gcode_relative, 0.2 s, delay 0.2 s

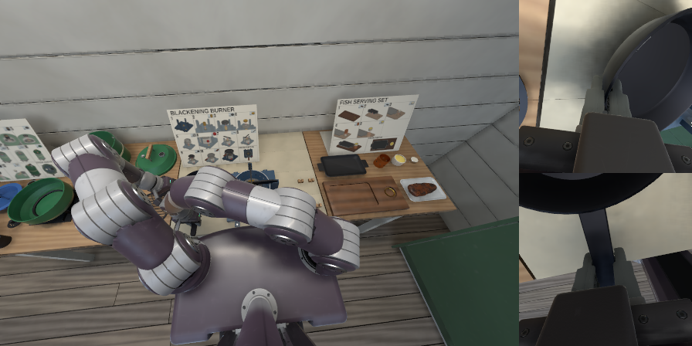R 238 251 54, -1 0 -100, -5 -100 0, 22. L 388 328 48, 7 -46 -89, 14 -88 46, 9. Base. Camera 11 -3 805, 51 -5 -86, -10 -100 0

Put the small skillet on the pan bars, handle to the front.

T1 G91 G1 X-2.1 Y-0.2 Z0.7 A0.0 B0.0 C0.0 S0.0
T2 G91 G1 X-2.1 Y-0.2 Z1.1 A0.0 B0.0 C0.0 S0.1
M100 (base) -40.2 -0.7 -0.1
